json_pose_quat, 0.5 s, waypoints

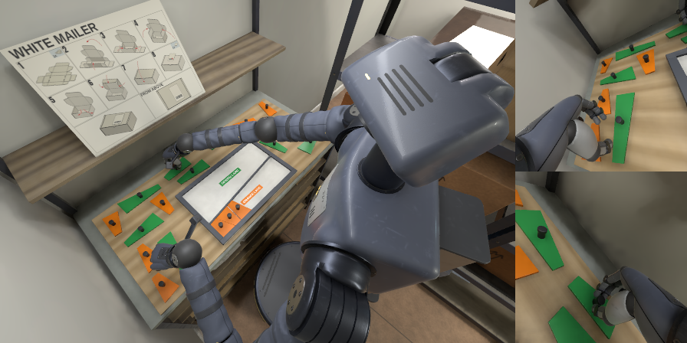R 732 -123 33, 0 -1 -100, 100 0 0, 10, tips 15 33 125, 24 59 125, 6 58 126, -10 40 66, -22 39 60. L 488 220 91, 0 -1 -100, -98 -21 0, 36, tips 15 -22 124, 24 -72 126, 6 -72 125, -10 -40 66, -22 -39 59. Base. Camera 164 291 889, 21 -52 -83, -92 -39 1
{"right": {"position": [0.732, -0.123, 0.033], "rotation": [0.002, 0.707, 0.707, -0.003], "gripper": 0.010, "thumb": [0.015, 0.033, 0.125], "index": [0.024, 0.059, 0.125], "middle": [0.006, 0.058, 0.126], "ring": [-0.010, 0.040, 0.066], "little": [-0.022, 0.039, 0.060]}, "left": {"position": [0.488, 0.220, 0.091], "rotation": [0.003, 0.777, -0.630, 0.005], "gripper": 0.036, "thumb": [0.015, -0.022, 0.124], "index": [0.024, -0.072, 0.126], "middle": [0.006, -0.072, 0.125], "ring": [-0.010, -0.040, 0.066], "little": [-0.022, -0.039, 0.059]}, "base": [0.000, 0.000, 0.000]}

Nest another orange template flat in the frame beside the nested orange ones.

{"right": {"position": [0.713, -0.138, 0.082], "rotation": [0.000, 0.666, 0.746, -0.004], "gripper": 0.000, "thumb": [0.016, 0.044, 0.121], "index": [0.023, 0.055, 0.124], "middle": [0.006, 0.051, 0.123], "ring": [-0.010, 0.040, 0.061], "little": [-0.020, 0.039, 0.055]}, "left": {"position": [0.497, 0.298, 0.069], "rotation": [-0.001, 0.919, -0.393, 0.001], "index": [0.024, -0.073, 0.126], "little": [-0.021, -0.039, 0.059]}}
